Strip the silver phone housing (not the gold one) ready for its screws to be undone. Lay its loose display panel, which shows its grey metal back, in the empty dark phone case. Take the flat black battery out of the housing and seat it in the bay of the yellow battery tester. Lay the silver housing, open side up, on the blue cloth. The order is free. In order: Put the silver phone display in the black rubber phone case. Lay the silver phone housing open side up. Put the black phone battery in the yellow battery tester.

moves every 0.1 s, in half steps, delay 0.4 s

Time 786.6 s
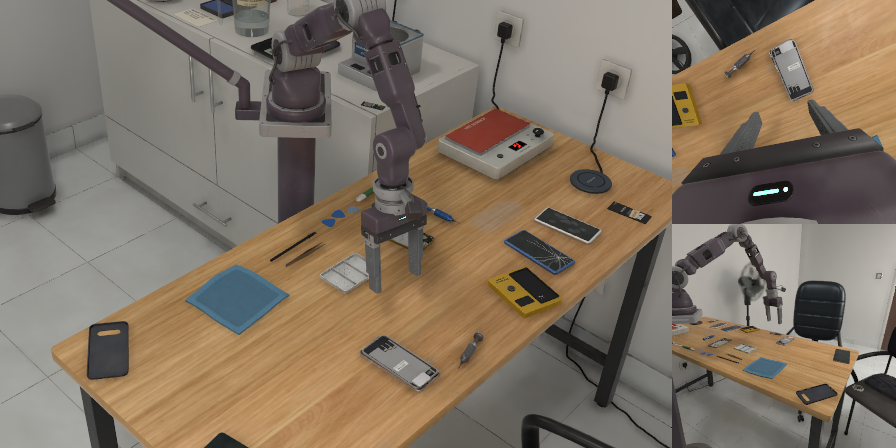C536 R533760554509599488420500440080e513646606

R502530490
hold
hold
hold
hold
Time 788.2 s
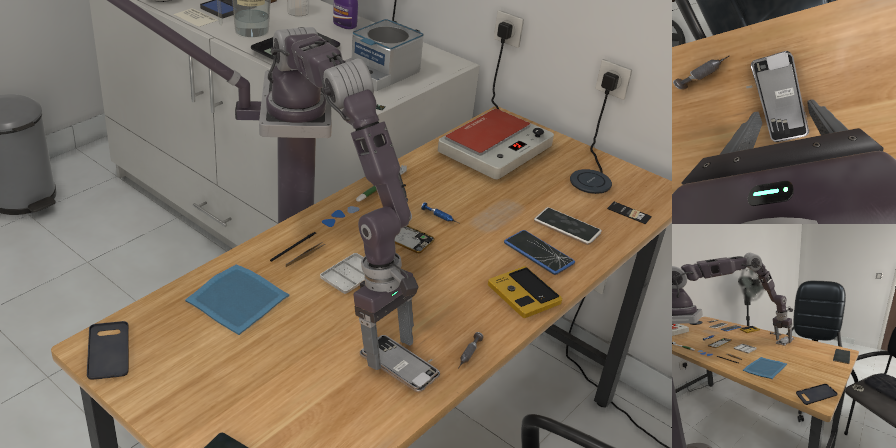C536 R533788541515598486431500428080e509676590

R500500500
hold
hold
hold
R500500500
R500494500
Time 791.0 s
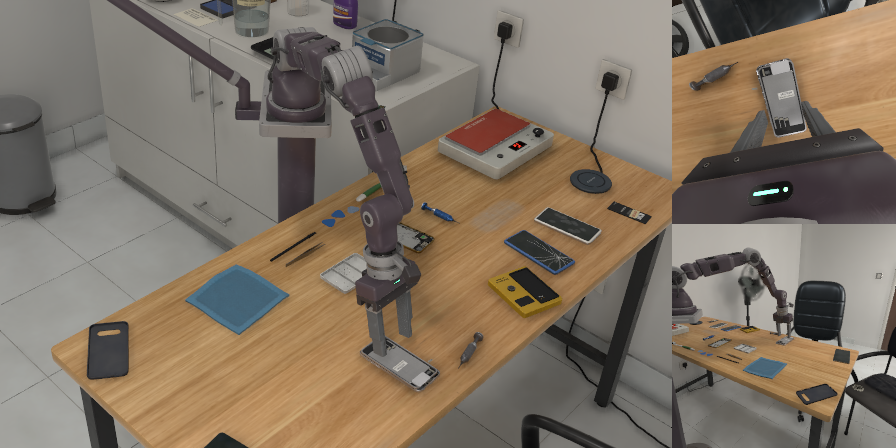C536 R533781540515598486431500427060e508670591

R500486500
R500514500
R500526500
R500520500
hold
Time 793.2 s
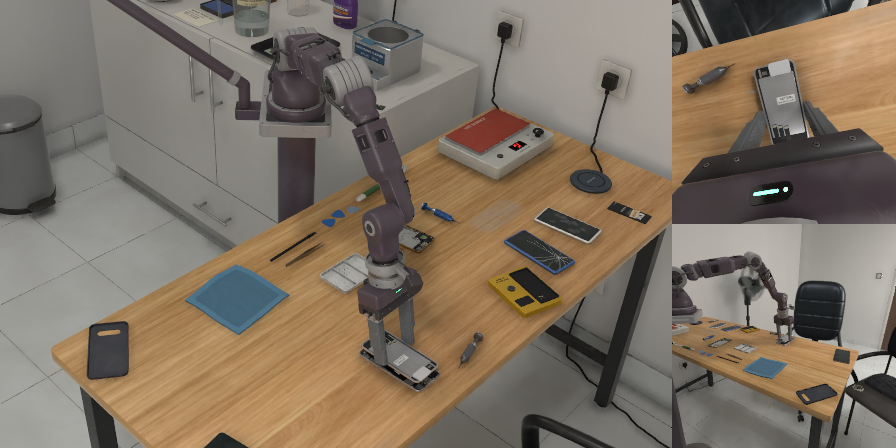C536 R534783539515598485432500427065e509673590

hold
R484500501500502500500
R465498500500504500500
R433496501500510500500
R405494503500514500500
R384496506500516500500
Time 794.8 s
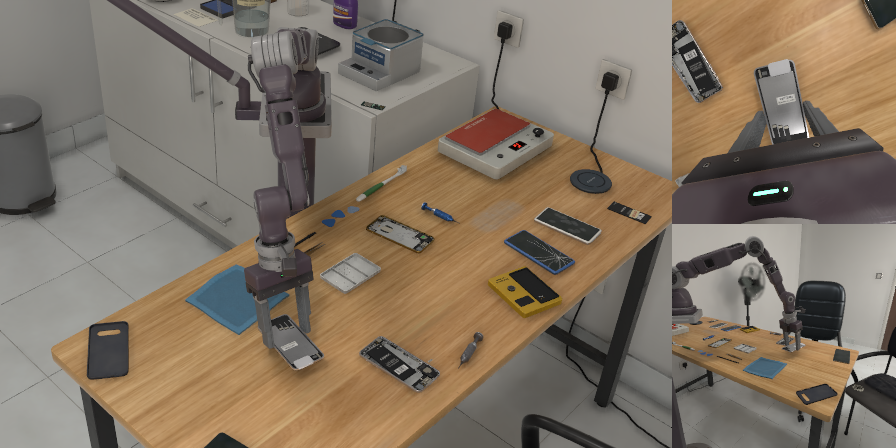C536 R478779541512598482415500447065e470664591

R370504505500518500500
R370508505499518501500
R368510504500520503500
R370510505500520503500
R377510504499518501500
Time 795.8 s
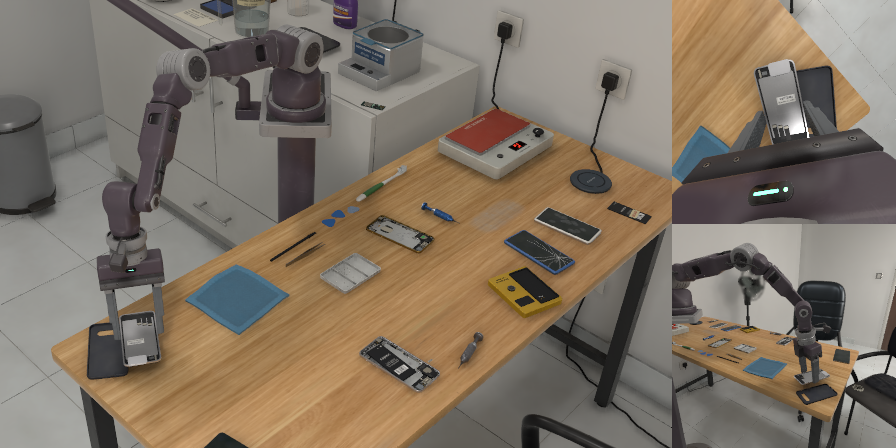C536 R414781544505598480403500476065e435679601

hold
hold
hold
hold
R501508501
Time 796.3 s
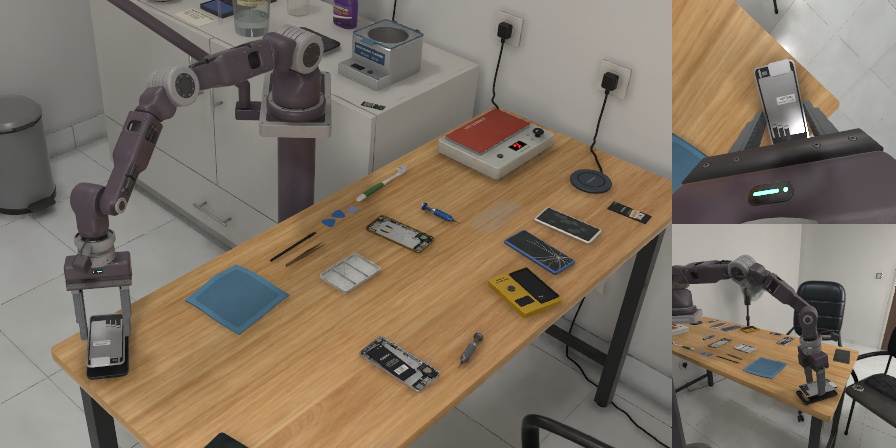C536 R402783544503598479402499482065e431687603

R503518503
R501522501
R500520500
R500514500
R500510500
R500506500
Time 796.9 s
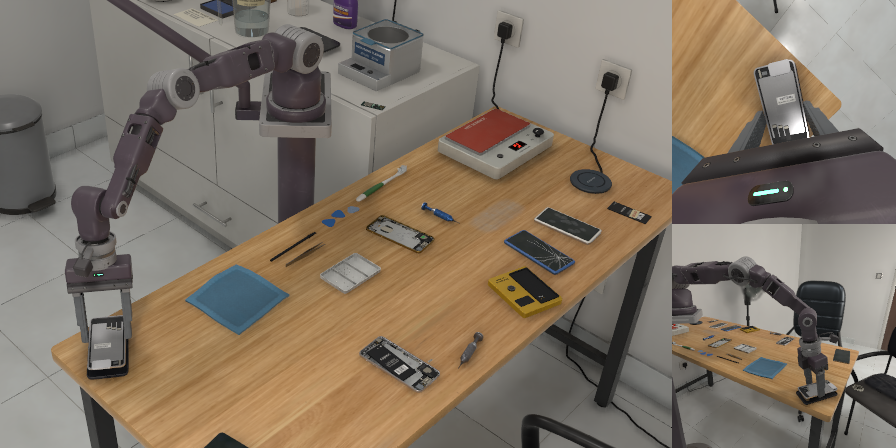C536 R403785544503598479402499482065e431688603

R500504500499500499510
R500502500499500499508
hold
hold
hold
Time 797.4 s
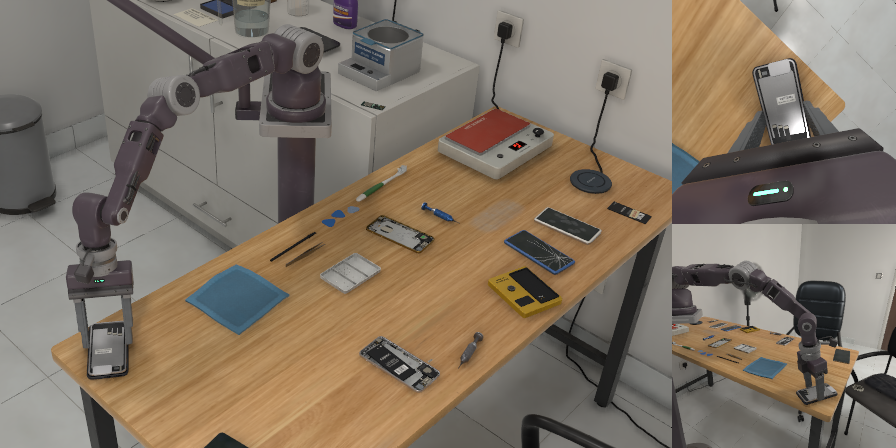C536 R403788544504598479402500482065e431691602

hold
hold
hold
R500496500
R503492500500500500508
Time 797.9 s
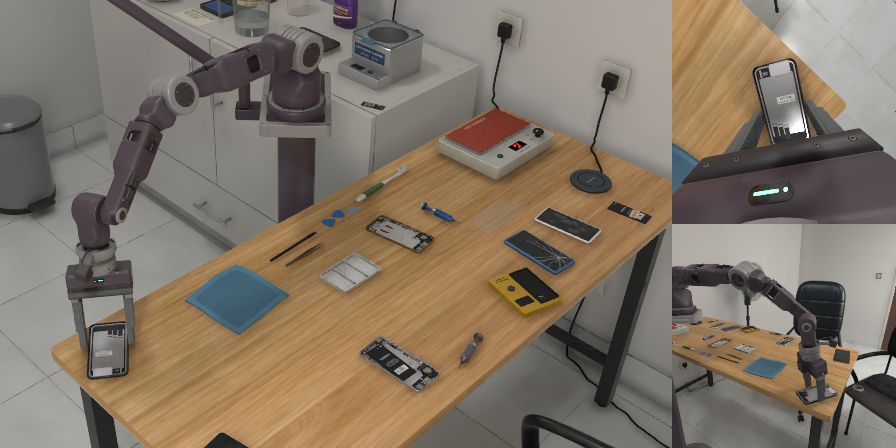C536 R403789544504598479402500482073e431691603

R516484499501498501500
R536480497503494500500
R567474496503490500500
R595474494503486500500
R616474494504484502500
R628474495506482500500
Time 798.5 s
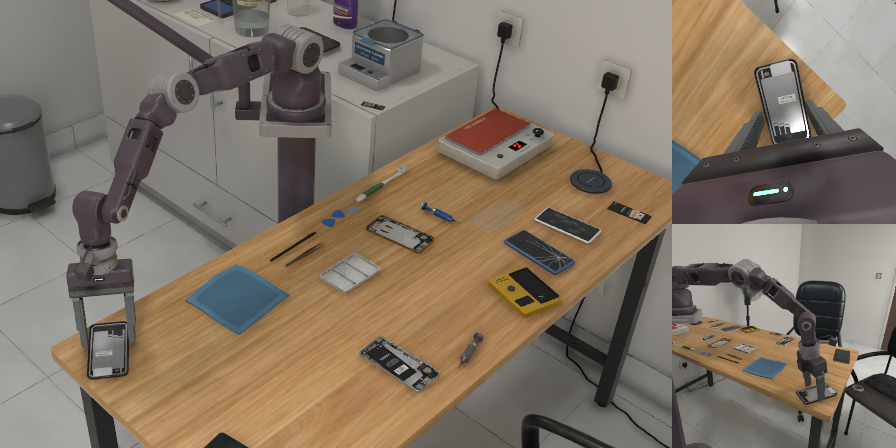C536 R404787544504598479402500481073e431689602

R632480493506480500500
R636486492506480500500
R633494492506482500500
R633498492506482500500
R632500493503482500500
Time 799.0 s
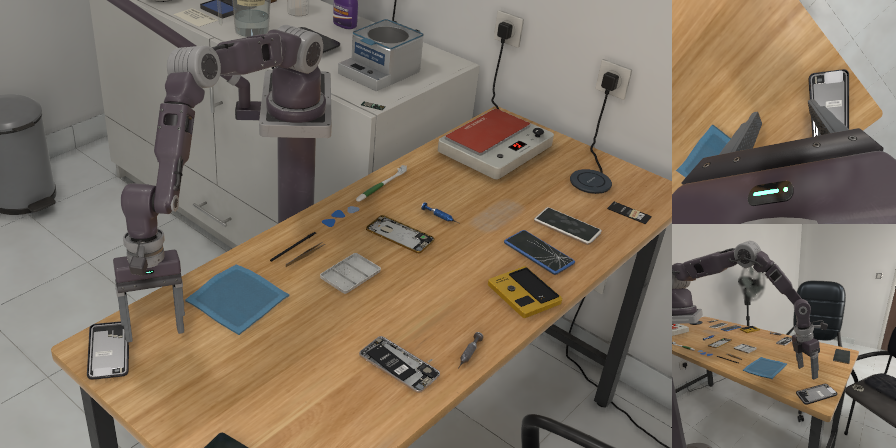C536 R428780543505598482405499470081e444673597

R635500493503480500500
R633500492504480502500
R633502492506480500500
R633506492504482502500
R635508493504482502500
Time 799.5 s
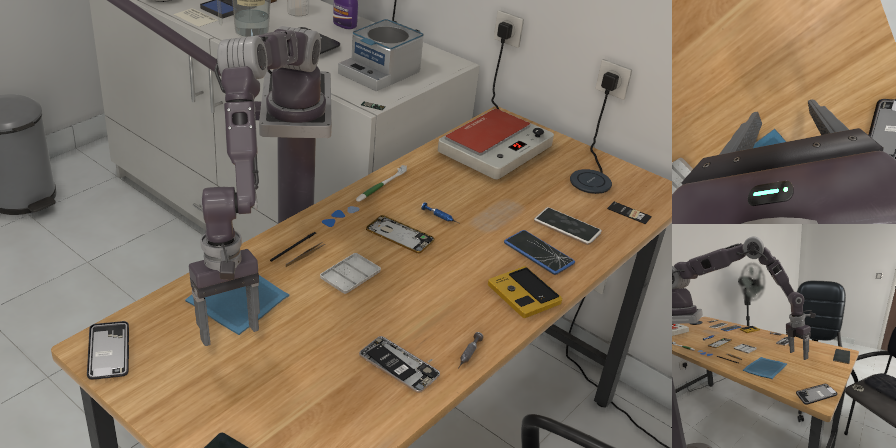C536 R463779541506599487411499454081e466666591

R635512493504482502500
R633512492503480500500
R632514493503480500500
R626512493503482503500
R611512494501486501500
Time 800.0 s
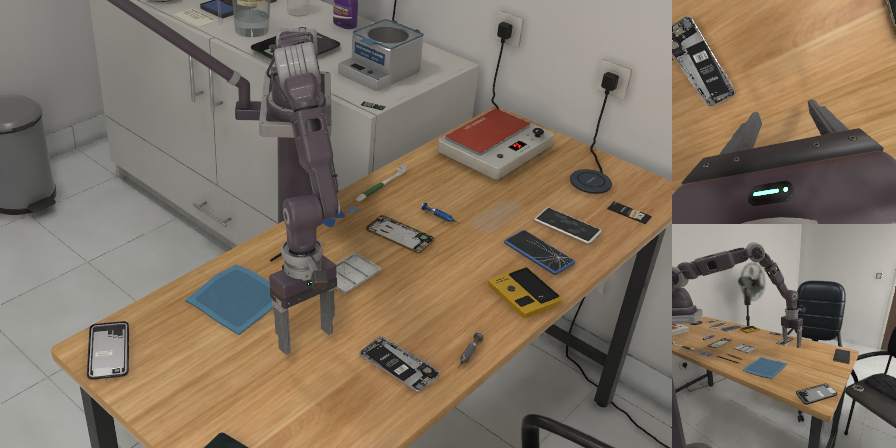C536 R501780539505600493421500438081e494670588

R582510495501488501500
R548508497
R521506497
R509502498499498499500
hold
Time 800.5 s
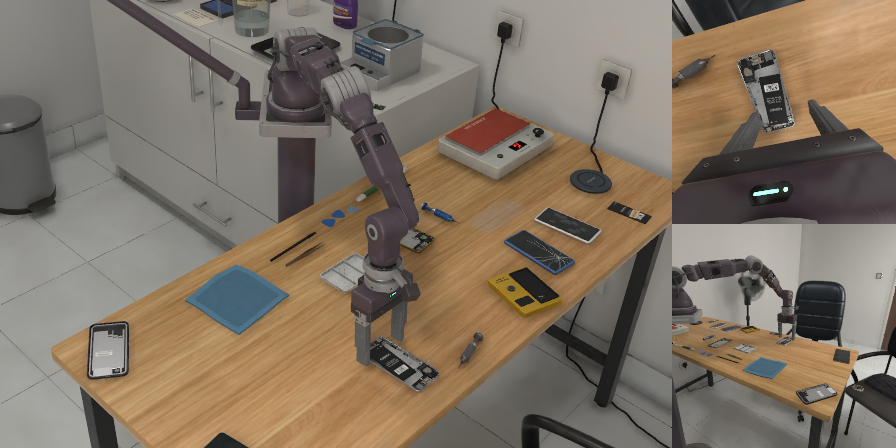C536 R530783538504600496431500428081e510680589

hold
hold
hold
R500510500
R500522500
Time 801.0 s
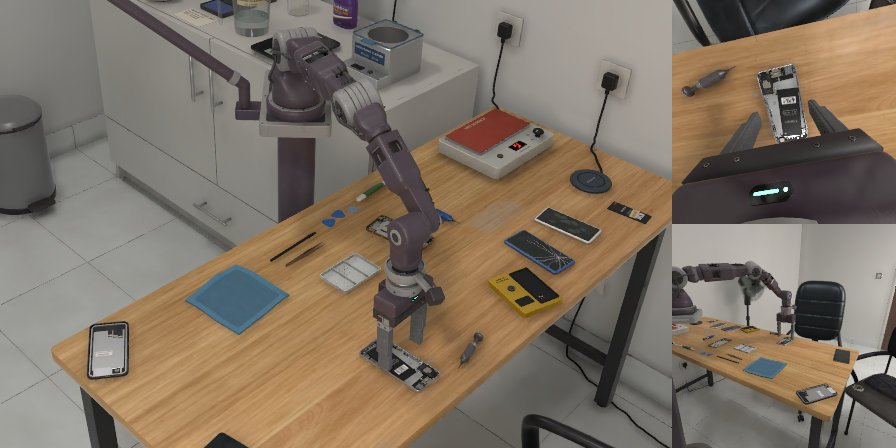C536 R537784537504600497434500425081e514685589

R500528500
R499524499
R500520500
R500514500
hold
hold
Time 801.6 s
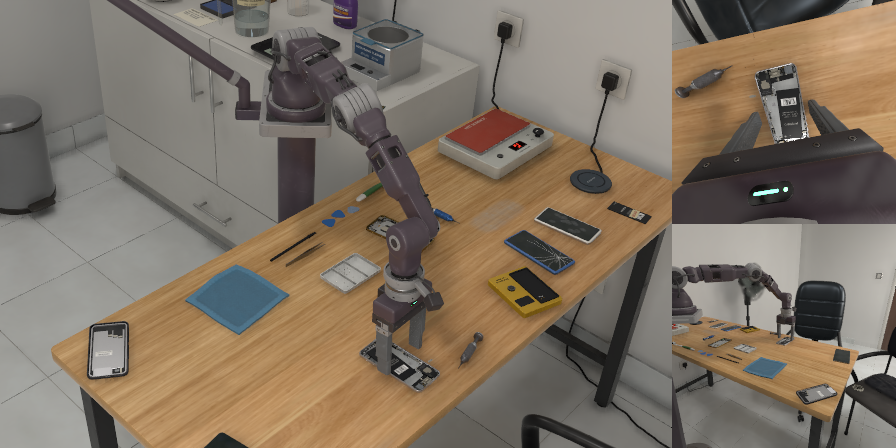C536 R536787537504600497434500425081e514688589

R500500500500500500481
hold
hold
hold
hold
hold
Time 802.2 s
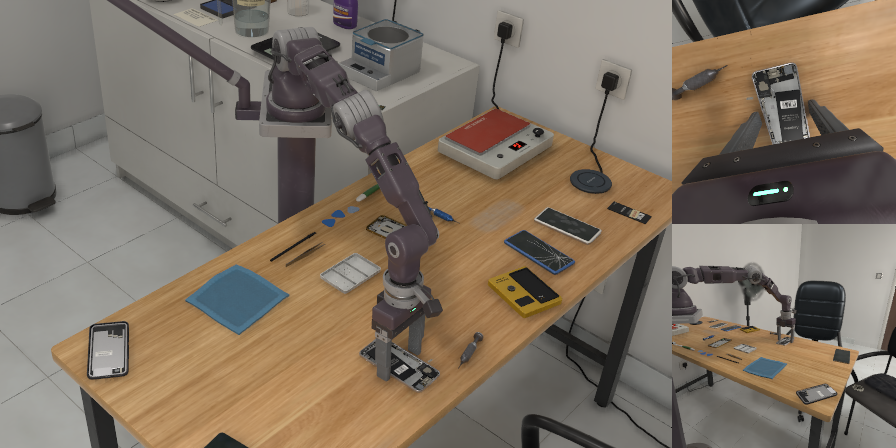C536 R536790537504600496434500425081e514690589

hold
R500494500
R500486500
R500474500
R500468500
R500470500
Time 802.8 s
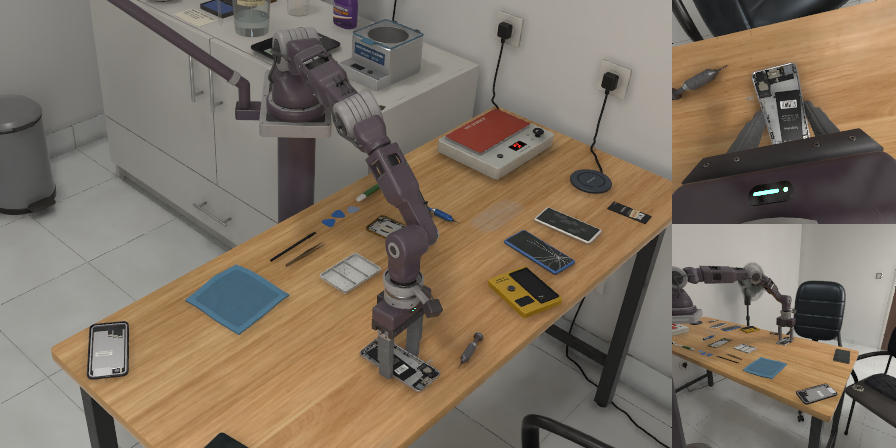C536 R536790537504600496434500425067e514690589

R500476500
hold
R500496500
hold
hold
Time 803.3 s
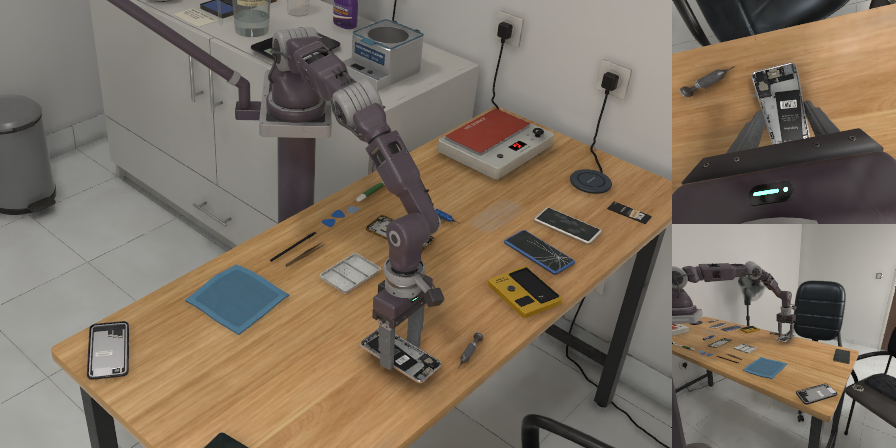C536 R536783537504600496434500425067e513684589

R487498506500508500500
R471496516500516500500
R443492530500530500500
R419488544500544500500
R398486558503556500500
R389488563503560500500
R387492563501562501500
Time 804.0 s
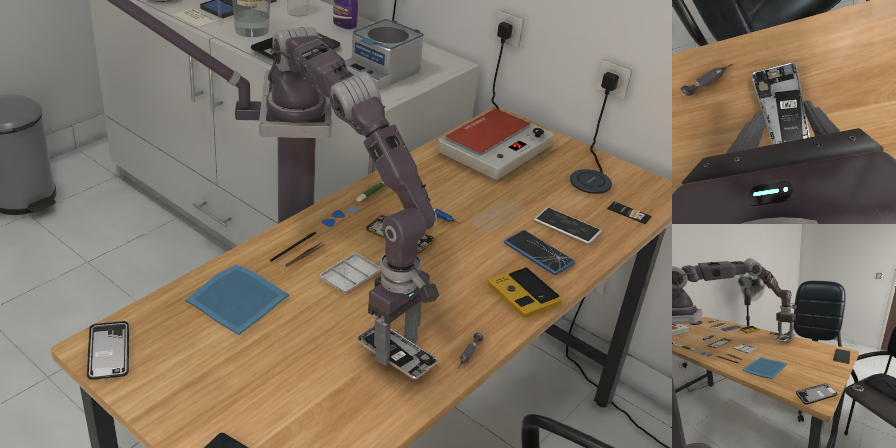C536 R534783539504600496430500429067e512681590

R385494564501562501500
R388496564503562503500
R387498563503562500500
R387502563503562500500
R387504563503562500500
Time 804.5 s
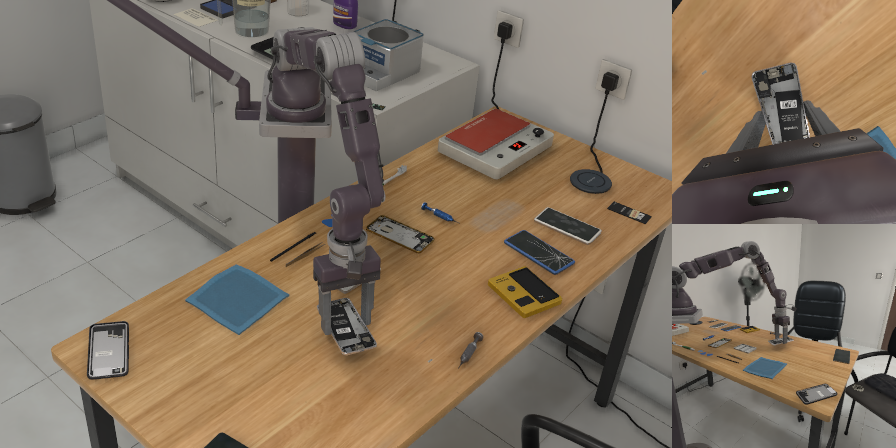C536 R509780552503600494405501469067e504663593

R388508561501562501500
R394516559501558501500
R408524551501550501500
R429528541501538501500
R458528525501522501500
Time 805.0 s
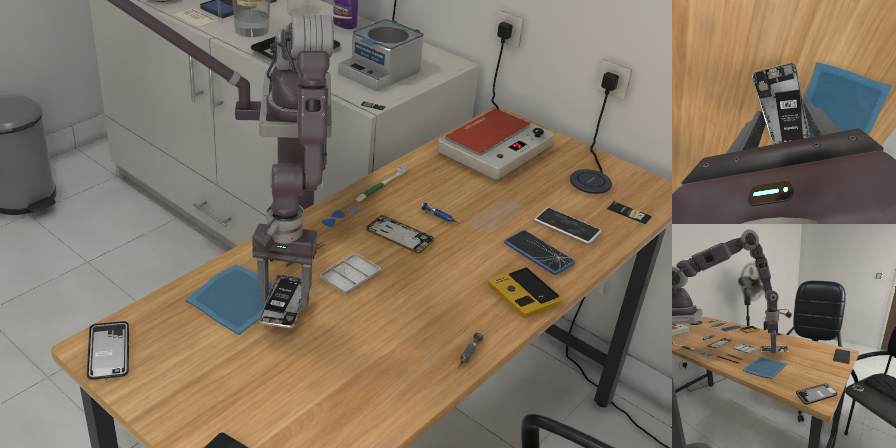C536 R480780568500600494403501524067e491656594

R481526512501510501500
R494520503
R500512500
R501508499
R501508499500500500510
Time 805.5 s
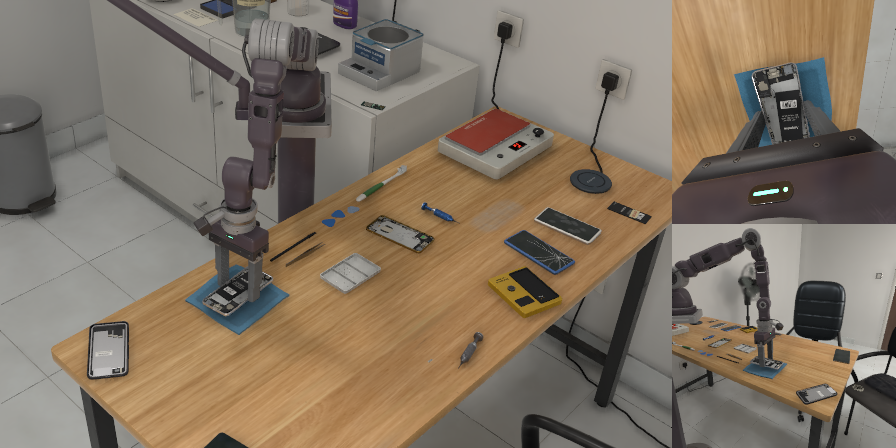C536 R458786580497600496420500560067e475660592

hold
hold
hold
hold
hold
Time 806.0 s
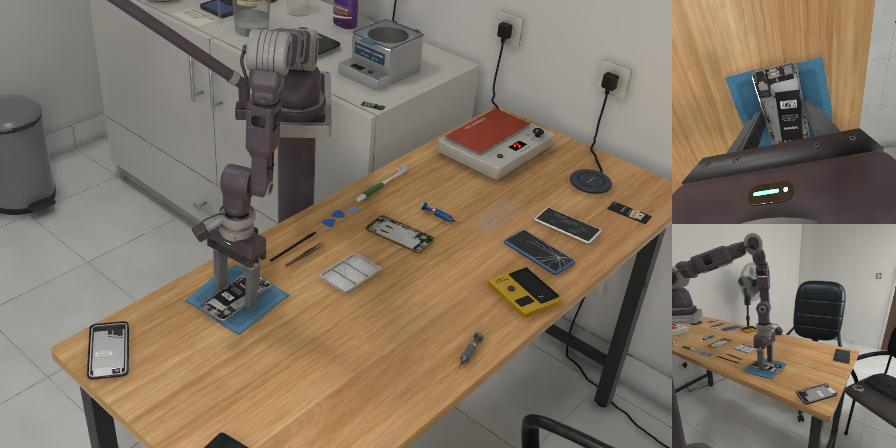C536 R458789580497600496421500561067e475663591

R500496500
R500490500500500500521
R499480501501496499500
R494472503504488499500
R491472505511470498500
R488478508519452497500
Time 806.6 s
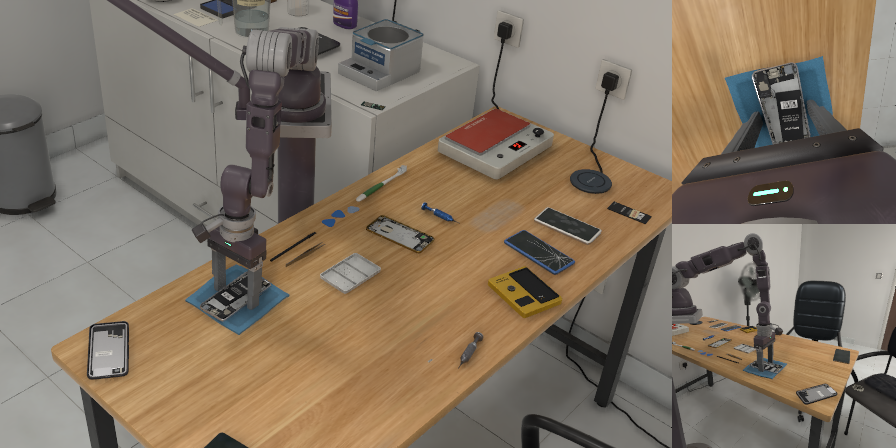C536 R458789580497600496421500561077e475663591

R485484508523436498500
R487488506528426501500e500506497
R491492505529422506500
R497494503528422510500
R504496502526422514500
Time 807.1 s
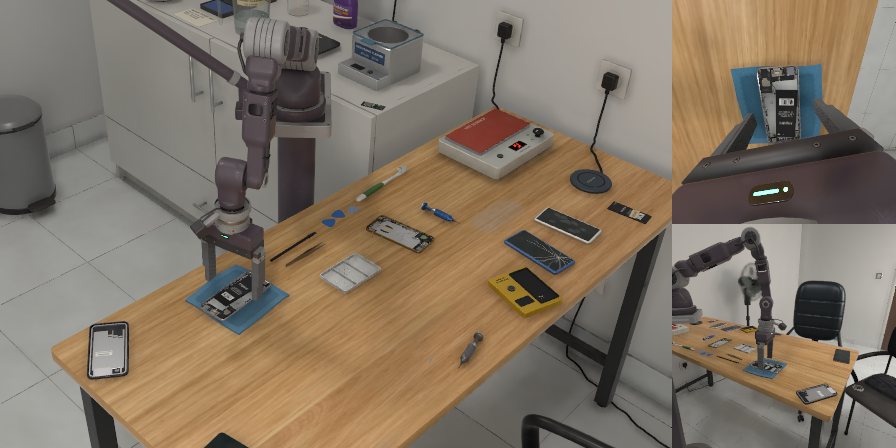C536 R457783581499600503410497544098e474658593

R511498501525422518500
R515500502520426519500
R520502504516434521500
R518502505511452515500
R513500502507468510500
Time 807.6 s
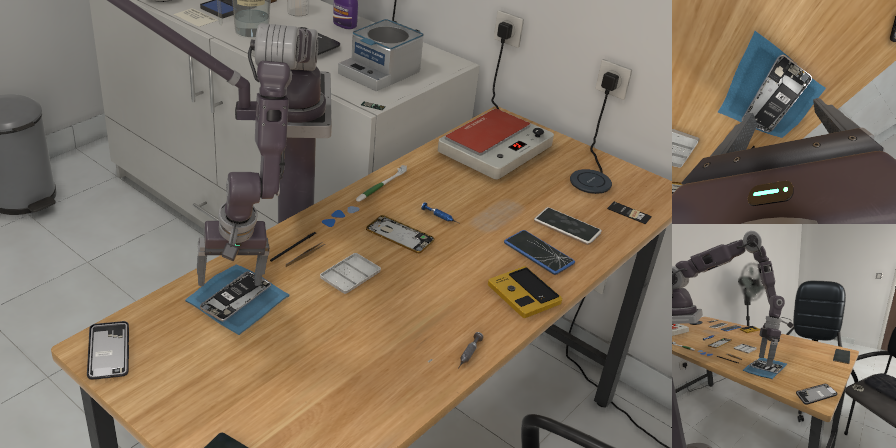C536 R455781582484596522404489475098e480661591

hold
R501502501500496503500
hold
R500500500
hold
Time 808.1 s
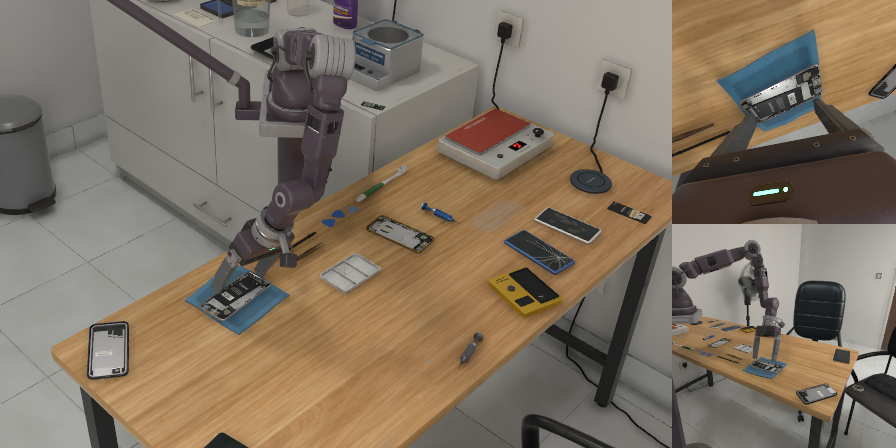C536 R459781583459589520430483430098e503665591

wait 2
R500508500500498500500
R499514501
R499516501
R500512500
R501508501501500499500
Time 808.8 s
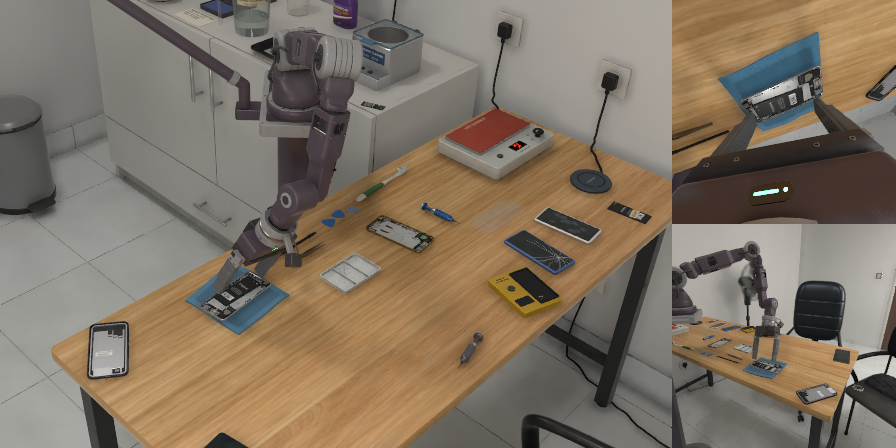C536 R459781583457588519432483429098e505665592

R503504503503500497500
R501508501509500492500
R500512500513500485500
R499514499516500482500
R499512499516500485500
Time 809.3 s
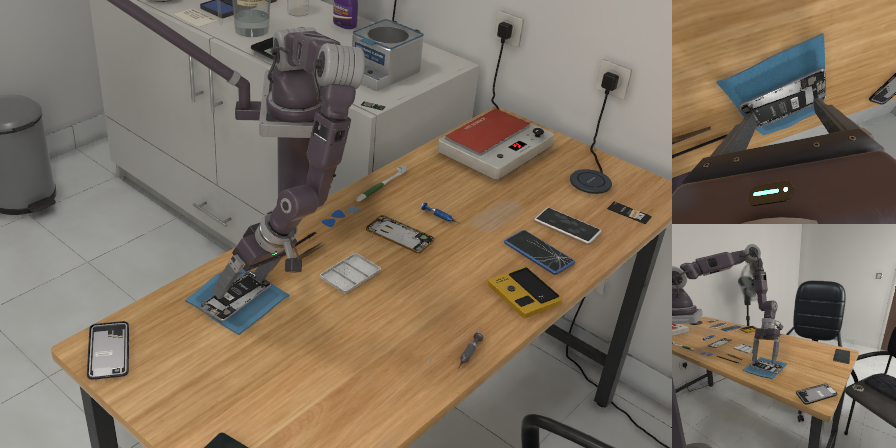C536 R459784583458588519432483428098e504668591

R499508499510500491500
hold
hold
R501500501500500500485
hold
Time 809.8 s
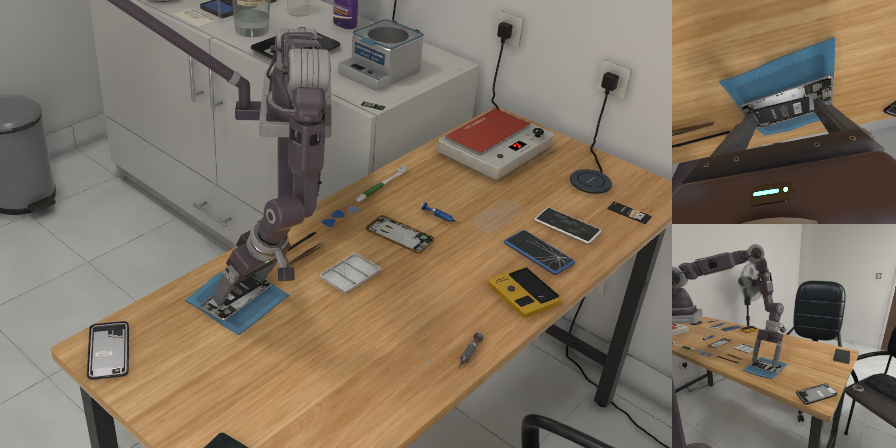C536 R459787583468590530432500427098e489670587

hold
hold
hold
hold
hold
hold
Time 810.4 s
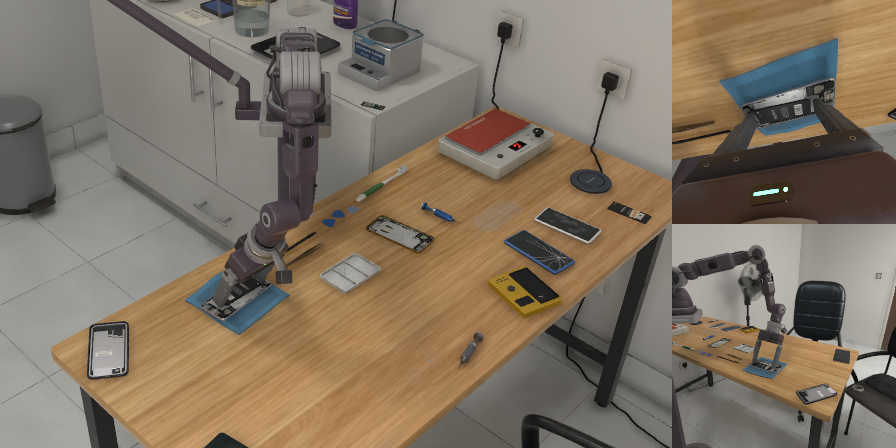C536 R459787583469590531432501427093e488670587

R499496499510500491500
R497490497521500484500
R497486497526500484500
R499488496527500489500
R500492497527500497500
R500494497525500504500
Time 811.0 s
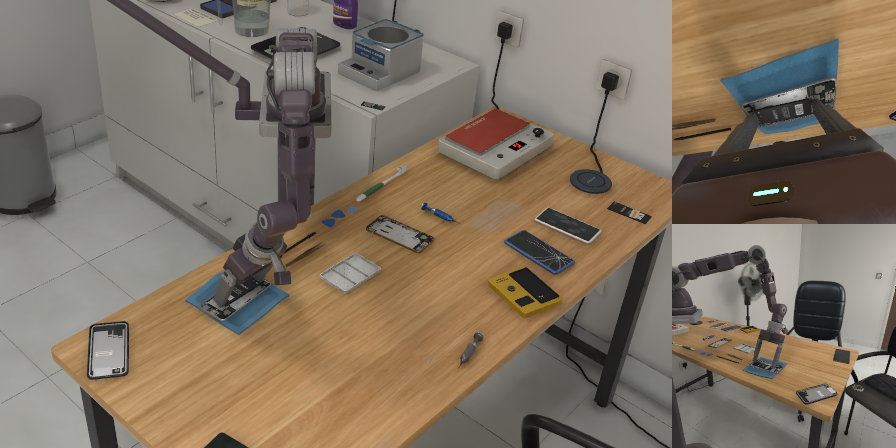C536 R459787583472589535432507427093e486670587

R501496499521498511500
R501500499518496516500
R501500499516496518500
R501498499515496516500
R501496499
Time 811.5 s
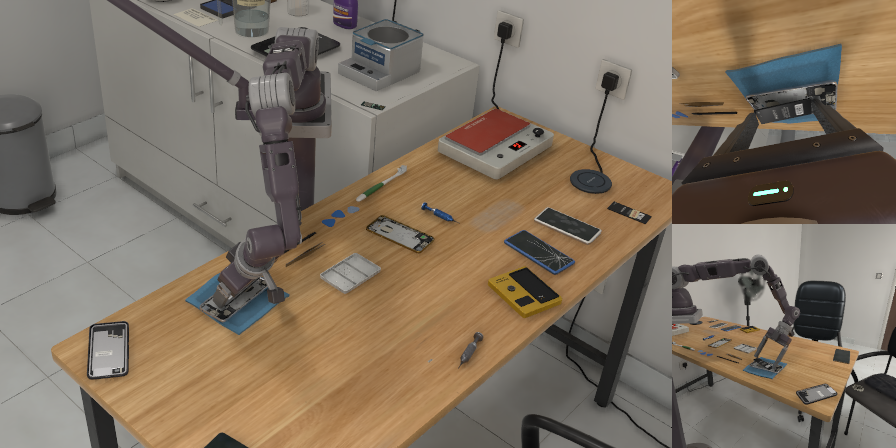C536 R459784582476580555432527431093e477680585

R500494500504498504500
R499490501
R500488500500500500500
hold
hold
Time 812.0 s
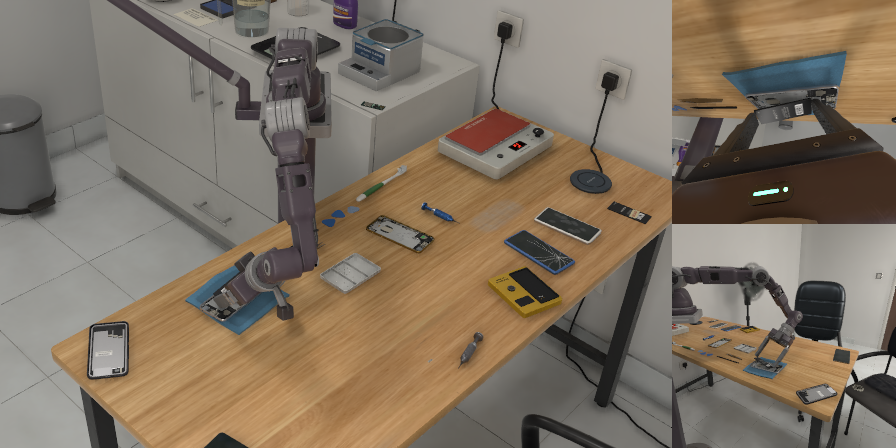C536 R459783582465570563431526433093e483691583

hold
R503498500
R511496501500504500500
R534494502497514500500
R561492504494522500500
R592488506493532501500
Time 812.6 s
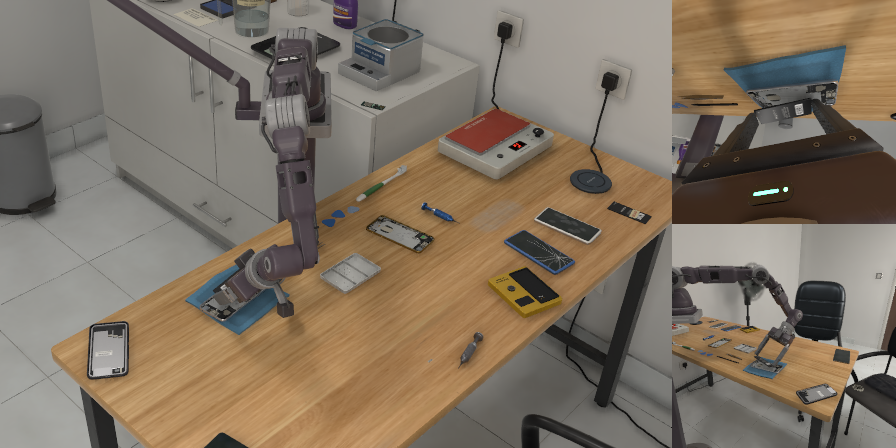C536 R459782582465570563431526433093e483689584

R613488508493542501500
R623488507493546501500
R626488507490548501500
R628488507490548501500
R630490509491548502500
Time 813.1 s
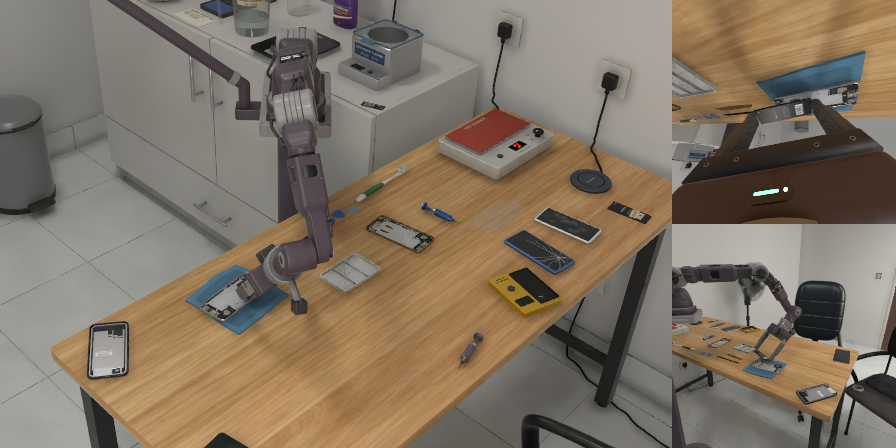C536 R477779583479573565417522448093e488686584

R627494509493548504500
R627496509493548504500
R630498509493548504500
R628500507493546504500
R630500509493548507500
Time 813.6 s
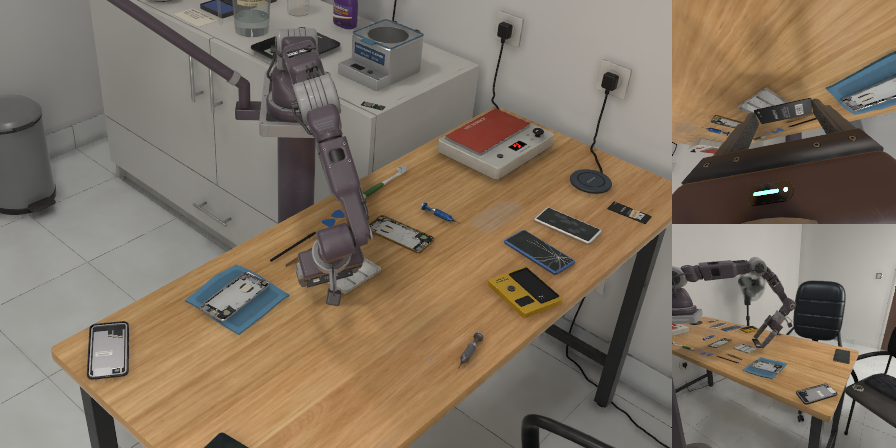C536 R506777585501577563403517480093e496681585

R630500509493548507500
R627500509493548507500
R627504509495548507500
R630506509497548508500
R630508509497546508500
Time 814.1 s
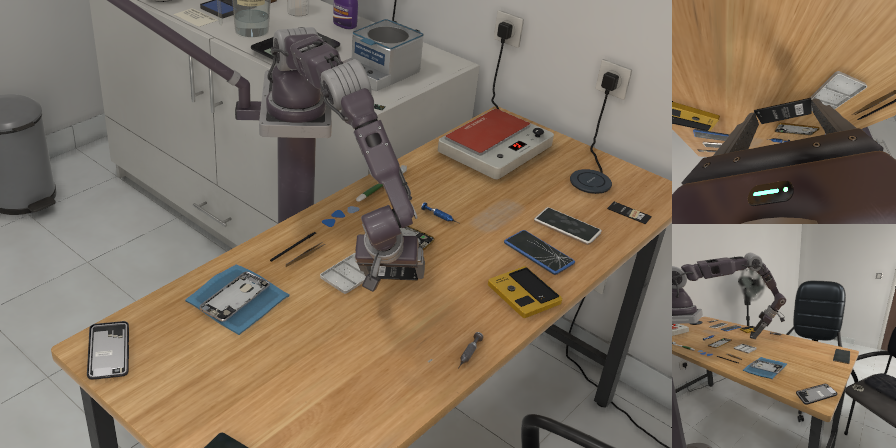C536 R543776588522582552404511524093e511675591

R627510509495546507500
R628510507497548508500
R627510509497548508500
R624510509498546507500
R610510508498540507500
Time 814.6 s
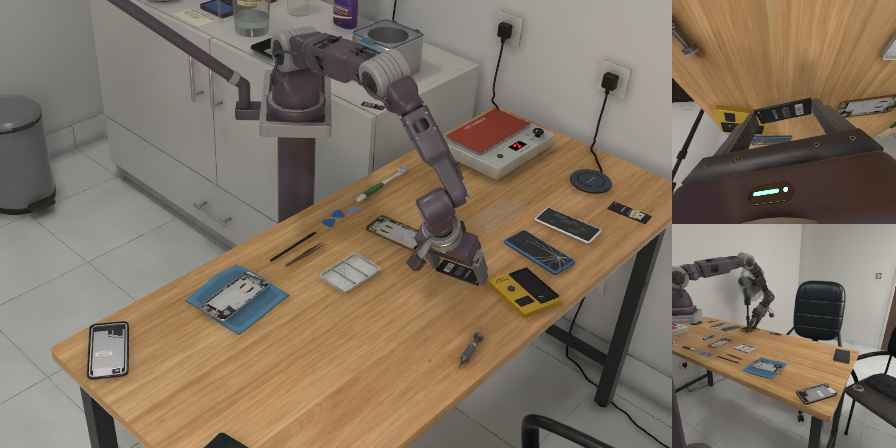C536 R572778590533586539418505557093e525674597

R583508505500530506500
R551506502500518503500
R526504498500510500500
hold
hold
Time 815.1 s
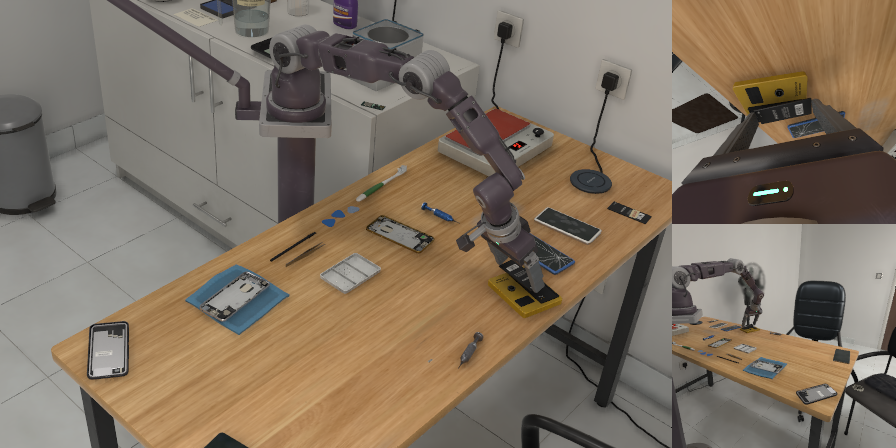C536 R602780593538589525445500584093e544680610

R500500500
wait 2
R501508499
R502516496
R500518497
R499516499
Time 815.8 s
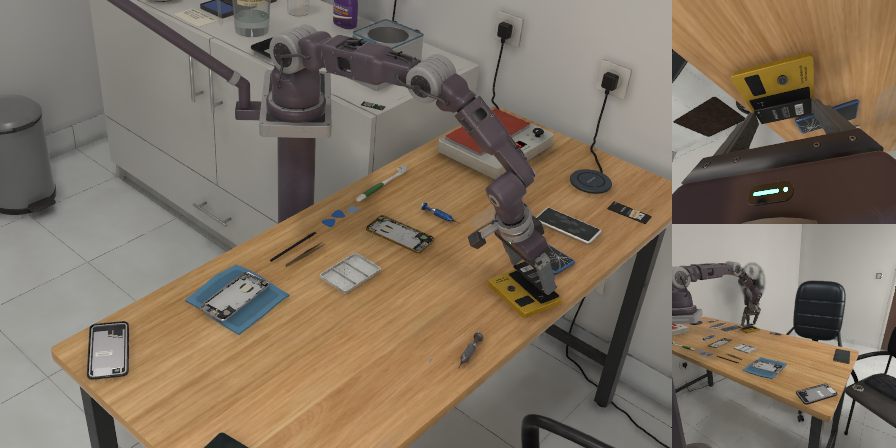C536 R607781593539589523451499587093e548684614

R500512500
R500508500
R500506500
R500504500500500500510
R500502500500500500508
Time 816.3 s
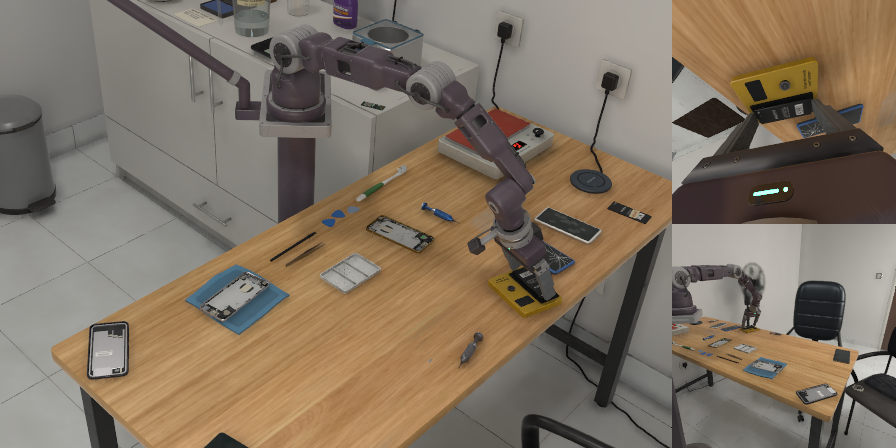C536 R607784592539589523451499587093e548687613

hold
hold
hold
hold
hold
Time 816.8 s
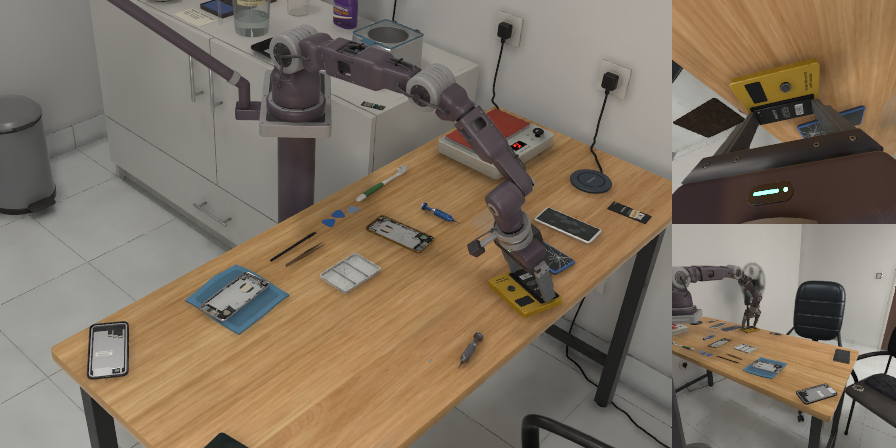C536 R607785592539589523451500587093e548688613

hold
R500482500
R499458501
R494424505
R485404511
R471414518
R462444524
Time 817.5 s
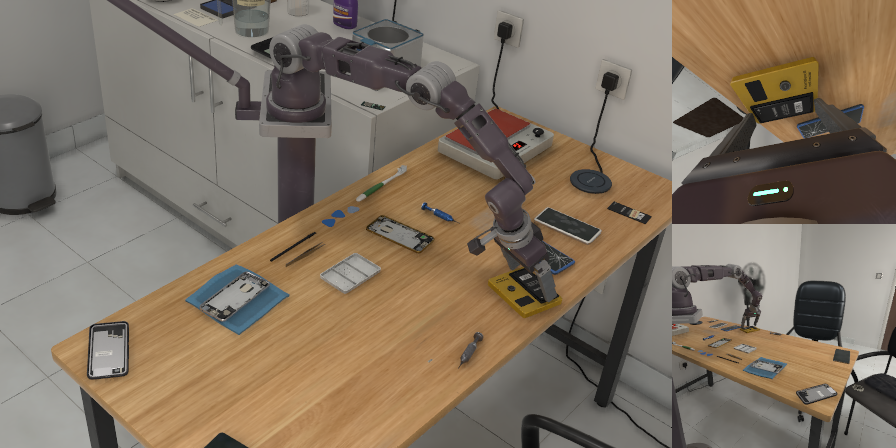C536 R607783592539589523451500587101e548687613

R466472523
R475490514
R488500508
R496500504
hold
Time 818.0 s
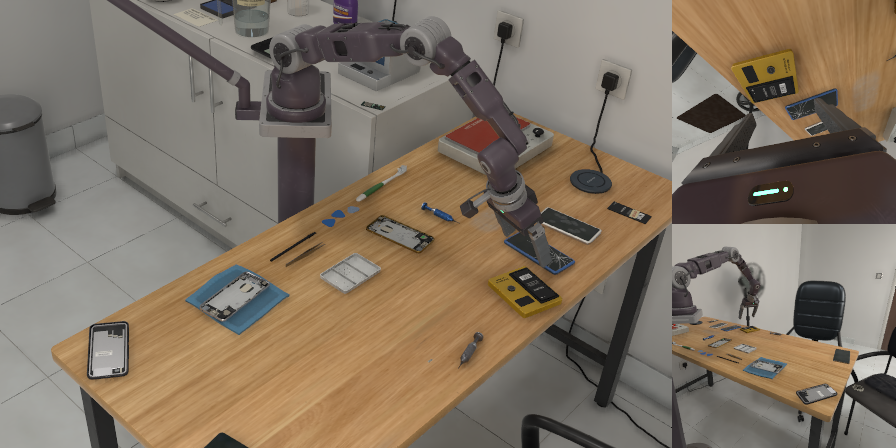C536 R600764597539589522451500587101e543664616

hold
hold
hold
hold
hold
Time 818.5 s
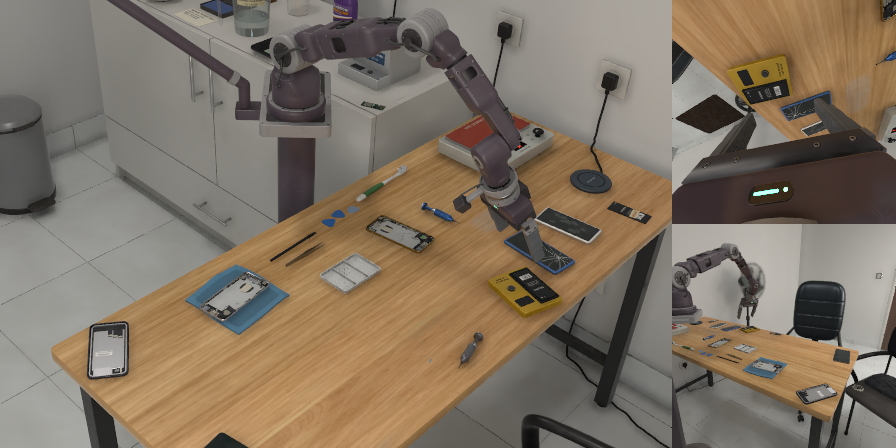C536 R599764598539589523451500587101e542663616

hold
hold
hold
hold
hold
